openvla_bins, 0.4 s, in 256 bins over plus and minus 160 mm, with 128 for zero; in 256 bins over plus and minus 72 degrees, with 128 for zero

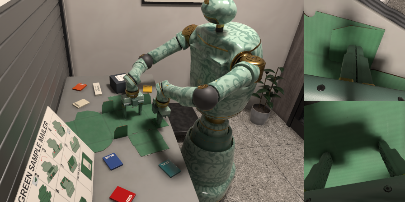R -104 73 1325, -3 86 50, 91 -19 38, 75. L 38 105 1279, -10 76 64, 40 62 -67, 0. Base. Camera 790, 5 -84 -53

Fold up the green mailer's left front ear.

128 129 129 128 128 128 175 129 125 126 127 134 132 12 128 128 128
